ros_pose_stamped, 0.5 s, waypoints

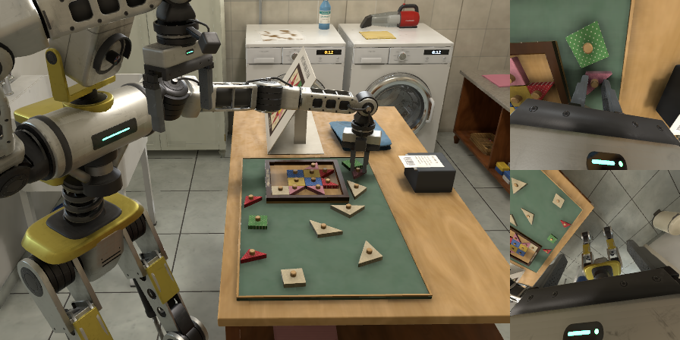R 340 -33 438, 0 0 -100, 0 -100 0, 110. L 390 672 34, 0 0 -100, 95 32 0, 25. Base. Camera 876 -600 743, -50 72 -48, 83 56 -1
right_pose: {position: {x: 0.3400, y: -0.0330, z: 0.4382}, orientation: {x: -1.000, y: 0.000, z: 0.000, w: 0.001}}
right_gripper: {position: 0.1100}
left_pose: {position: {x: 0.3898, y: 0.6719, z: 0.0342}, orientation: {x: -0.581, y: -0.814, z: 0.000, w: 0.002}}
left_gripper: {position: 0.0254}
base: {forward: 0.0000, left: 0.0000, turn_left: 0.000}

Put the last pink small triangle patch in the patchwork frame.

left_pose: {position: {x: 0.3898, y: 0.6719, z: 0.0351}, orientation: {x: -0.582, y: -0.813, z: 0.000, w: 0.002}}
left_gripper: {position: 0.0004}
base: {forward: -0.0003, left: 0.0000, turn_left: 0.000}
